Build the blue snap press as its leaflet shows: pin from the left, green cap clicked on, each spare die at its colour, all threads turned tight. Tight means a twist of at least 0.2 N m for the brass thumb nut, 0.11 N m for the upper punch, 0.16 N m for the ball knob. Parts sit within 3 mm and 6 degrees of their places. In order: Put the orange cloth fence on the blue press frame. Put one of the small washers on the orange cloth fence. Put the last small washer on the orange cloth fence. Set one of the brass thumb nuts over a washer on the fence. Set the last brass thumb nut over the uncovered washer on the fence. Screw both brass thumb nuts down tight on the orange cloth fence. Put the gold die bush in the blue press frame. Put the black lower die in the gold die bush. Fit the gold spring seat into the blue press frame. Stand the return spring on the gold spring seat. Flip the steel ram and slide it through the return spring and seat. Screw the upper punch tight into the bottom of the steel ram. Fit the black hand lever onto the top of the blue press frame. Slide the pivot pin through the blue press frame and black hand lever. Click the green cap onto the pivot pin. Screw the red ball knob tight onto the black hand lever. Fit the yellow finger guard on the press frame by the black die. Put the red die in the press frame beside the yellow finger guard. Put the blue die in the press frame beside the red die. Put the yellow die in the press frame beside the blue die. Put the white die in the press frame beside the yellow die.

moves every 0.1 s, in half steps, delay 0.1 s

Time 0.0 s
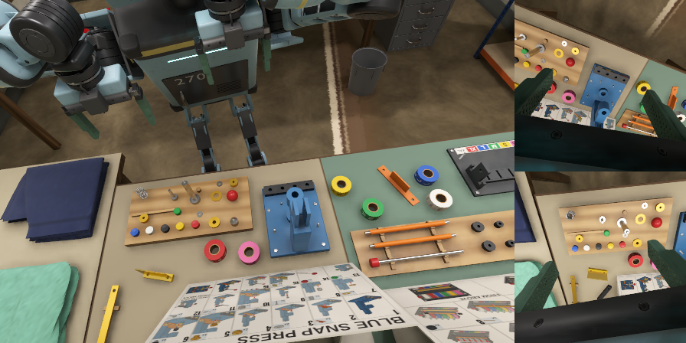C557 R421605345500600501597500525110e347569355 L483596368501600500597499525110e550569390

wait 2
L499500496498500501500
L496502491495500503500
L494504484493500504500
L494504478490500508500e505500504
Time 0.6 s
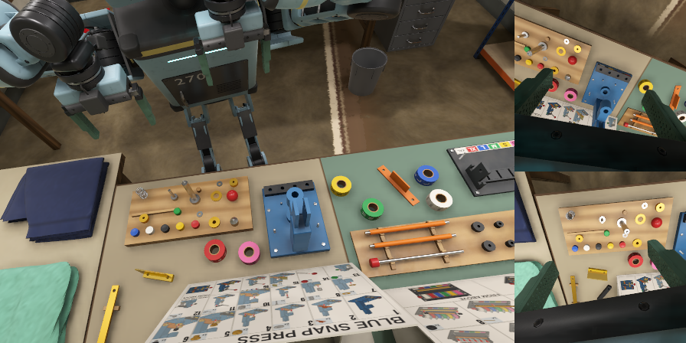C557 R421605345500600501597500525110e347569355 L482597366499600497597502525110e551570389

L492504469485500508500e509500506
L492502462481500509500e509504505
L491502456477502510500e511506505
L488498451474502512500e512502508
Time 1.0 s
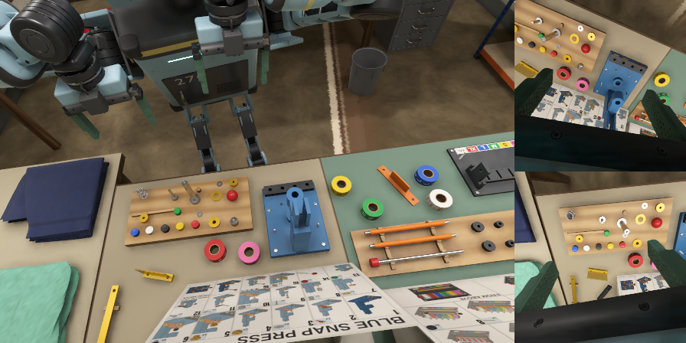C557 R421605345500600501597500525110e347569355 L480597358492598483596512523110e553570391

L488496445470504512500e514502510
L490490437465506513500e516504511
L493486434463506513500e518506511
L494480432459508512500e516506511
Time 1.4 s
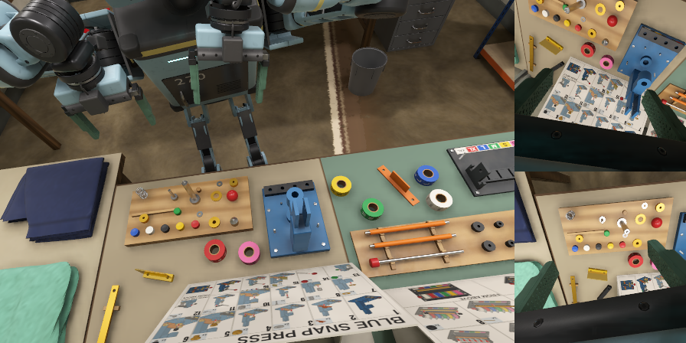C557 R421605345500600501597500525110e347569355 L478595345482590461595526515110e556571393

L494472430454510508500e518508511
L494462430450514507500e518508511
L496454432447516506500e521508514
L496448437443518503500e521510514
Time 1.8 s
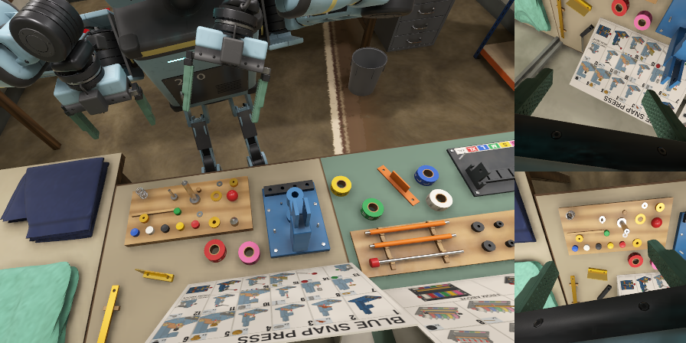C557 R421605345500600501597500525110e347569355 L477588330472570434594533495110e560573395

L497442443440520498500e523512515
L496436453439522496500e522510516
L494430467436526491500e524510519
L493430481435528487500e522512518
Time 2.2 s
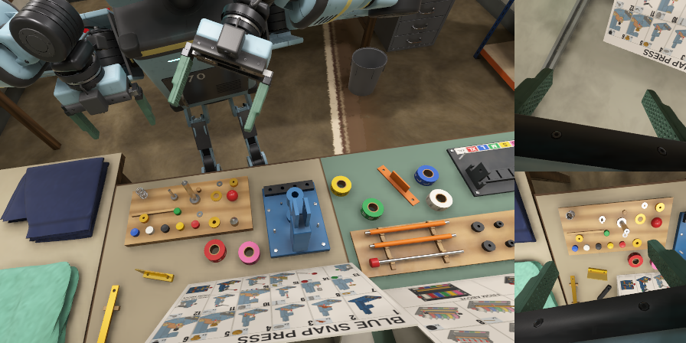C557 R421605345500600501597500525110e347569355 L476574320460536416592520466110e564575398

L489432495432528482500e524514519
L485438508432530477500e522514518
L484442522432530475500e521512520
L488446538433528473500e524512525
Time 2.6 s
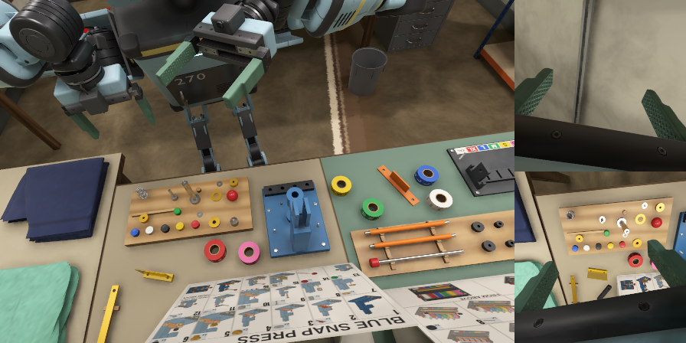C557 R421605345500600501597500525110e347569355 L473560321444501417582482445110e569577403

L491448549433528471500e526512528
L490458559434528468500e524512527
L491476564437526464500e524514527
L490496568438524460500e524516527
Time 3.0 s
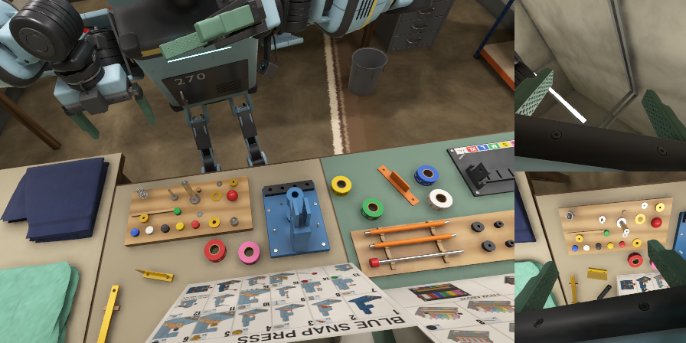C557 R421605345500600501597500525110e347569355 L470552333426480436560438450110e574580409

L491516570441524457500
L494534569445524452500
L497550565448524448500e517512528
L503564559450522447500
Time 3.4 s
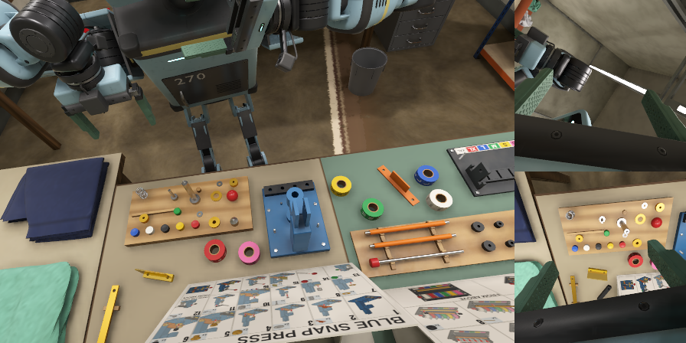C557 R421606345500600501597500525110e347569355 L469558348410487459524406477110e579582416

L514580549455520444500
L521588543457518443500e517514529
L530596533462516442500e517518528
L541600524466514441500e514514526
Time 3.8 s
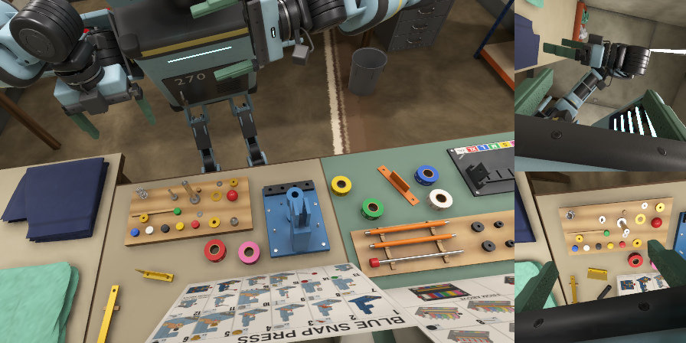C557 R421605345500600501597500525110e347570355 L473577358406516471481402508110e583586422

L551598518469512440500e513510528
L559596512473508441500e511510528
L567590506478506442500e510510525
L573582499482504445500e508510523
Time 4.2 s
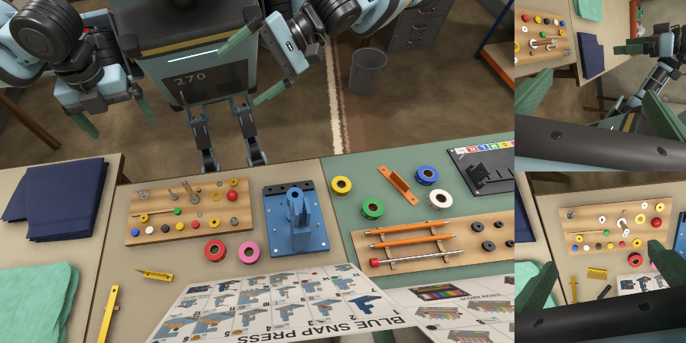C557 R421606345500600501597500525110e347570355 L486598361418549470443424530110e585588428

L579566492483500448500e510508525
L584552490484496452500e506506524
L584544490487492455500e508508525
L584536490489492458500
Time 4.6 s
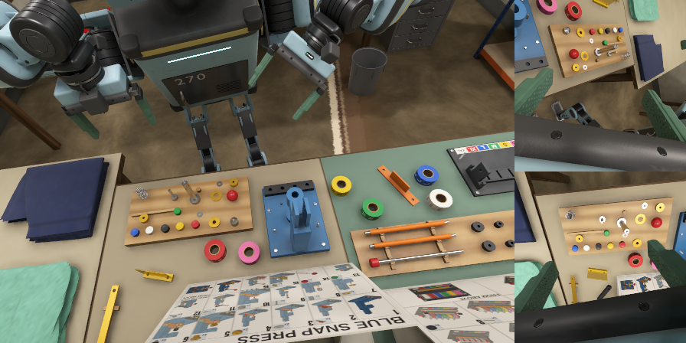C557 R421605345500600501597500525110e347569355 L504610359441571461419453536110e587590434

L579530490490492462500
L577524492493490465500
L570518494494490467500
L566514495495490472500
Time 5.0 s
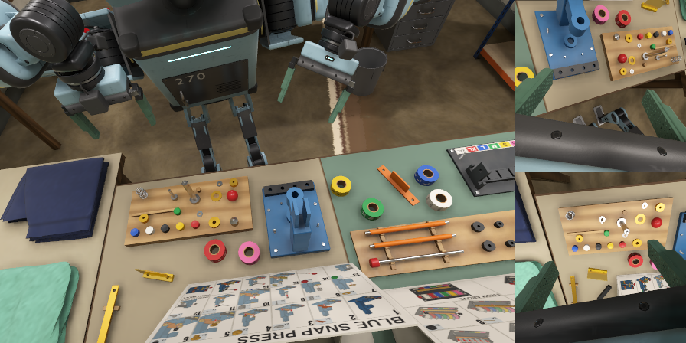C557 R421605345500600501597500525110e347569355 L521616357465581453408479532110e588592439

L557512497496490476500
L550508499498490479500
L541506501498492483500
L533504501497494487500
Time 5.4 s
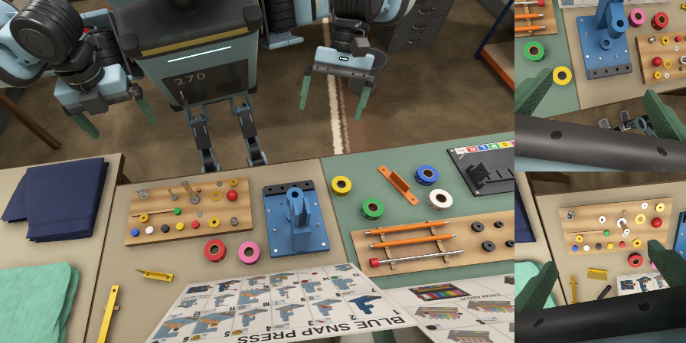C557 R421605345500600501597500525110e347569355 L532618357481584450404494526110e589593441

L525502500499496489500
L516500500500498494500
hold
hold
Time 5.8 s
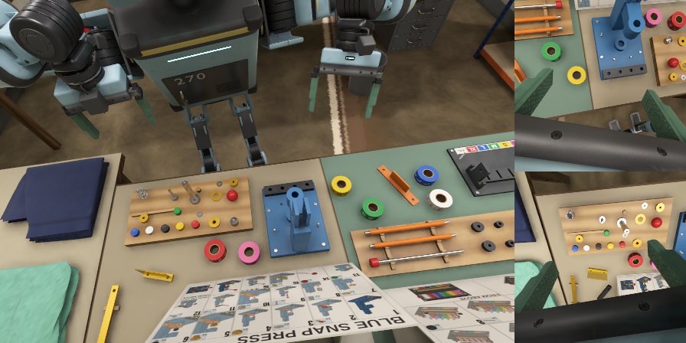C557 R421605345500600501597500525110e347569355 L536618357487585449403500524110e589593443

L500500500
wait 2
Re502508494
Re504520486
Re507528481
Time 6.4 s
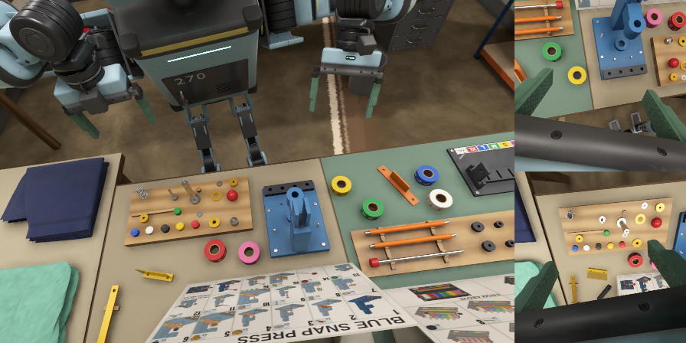C557 R421605345500600501597500525110e347571353 L536618357487585449403499524110e589593443

Re508532479
Re508534479
R508504500500504500460
R529518502499514498460
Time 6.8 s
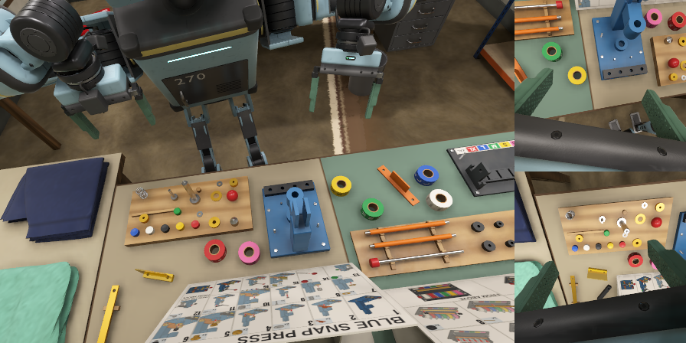C557 R421606345500600501597500524104e349577349 L535618357487585449403499524110e589593442

R553534502495528495460
R576550504492546492460
R588556503491560487460
R588556503492564485471e554492484
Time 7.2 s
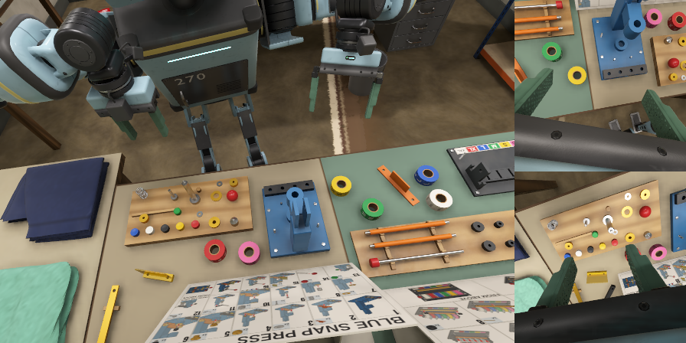C557 R436615345505600495600495492047e358577345 L536618357487585449403499524110e589593442

R584554502492564483500e556492486
R582550502493566481500e556496486
R578550503494566478500e555500488
R576548502496566476500e555500490
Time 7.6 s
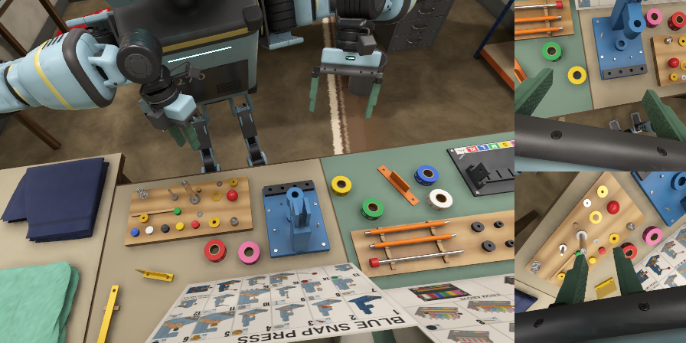C557 R454627346512598485582481446032e371576343 L536618357487585449403499524110e589593442

R572544501498564477500
R572542501499564475500
R572544501499562473500
R570544500502562471500
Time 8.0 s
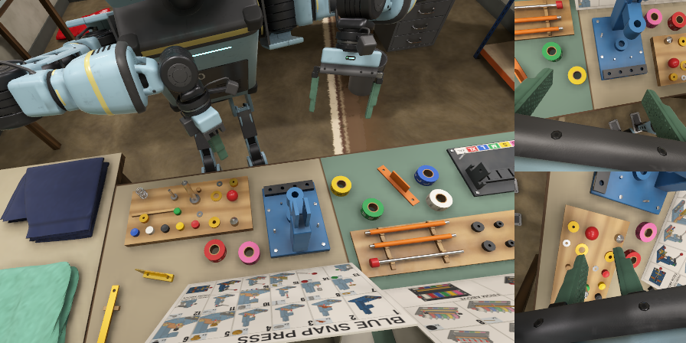C557 R470637346520595476544469416032e384578341 L536618357487585449403499524110e589593442

R570542500502562469500
R572544501502562469500e565516499
R574544501505560468500
R574546501505560466500
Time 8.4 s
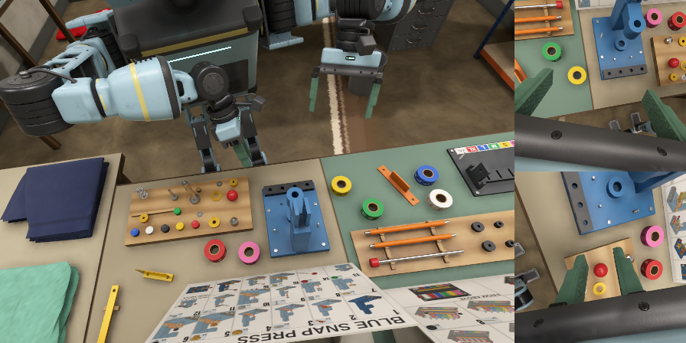C557 R486646347528590467494468406032e398582340 L536618357487585449403499524110e589593442

R577548500507558465500
R581550501508556463500
R584552502509556461500
R590554504510554461500e578564519
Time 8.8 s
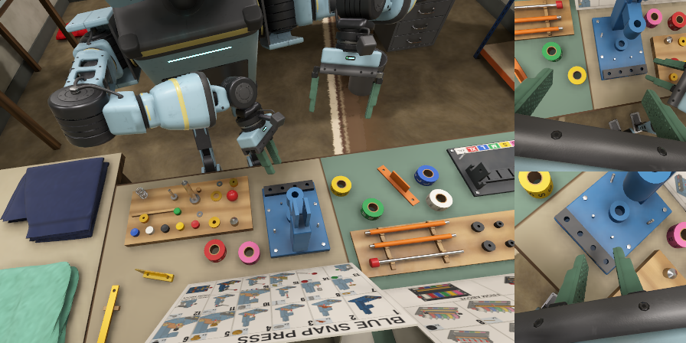C557 R503657347535584459448481417032e414594341 L535618357487585449403500524110e589593442

R588554503510548463500e572562524
R572544501507536473500
R548532500505524483500
R523514500501512490500
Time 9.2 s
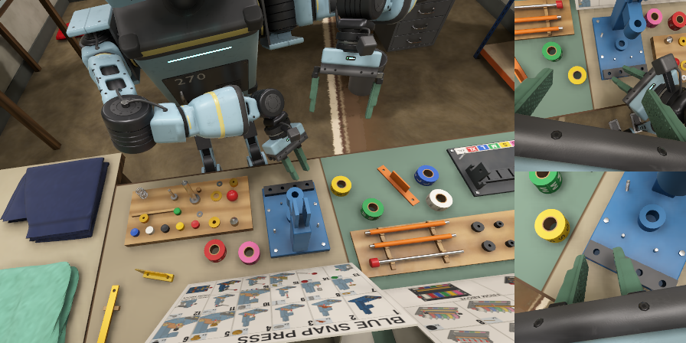C557 R519667348539580454425499434032e427605346 L536618357487585449403499524110e589593442

hold
hold
R499500498
hold
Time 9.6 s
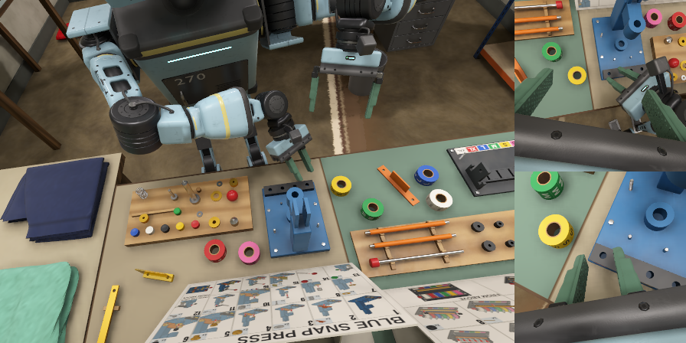C557 R519667348540579453423500436032e427606346 L535618357487585449403499524110e589593442

hold
R501500498
hold
hold
hold
